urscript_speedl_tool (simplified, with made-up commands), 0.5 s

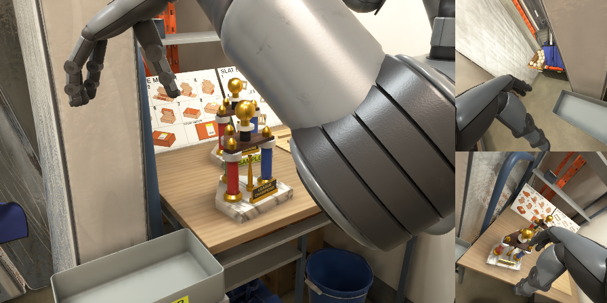R 115 146 731, 0 100 1, -37 -1 93, 80, tips 17 -2 124, 28 95 125, 6 95 125, -13 40 66. L -138 101 478, 1 100 1, 100 -1 1, 96, tips 17 13 122, 29 -106 123, 6 -107 125, -18 -107 121. Base. Camera 509, -1 38 93, 100 3 0

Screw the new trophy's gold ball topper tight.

halt
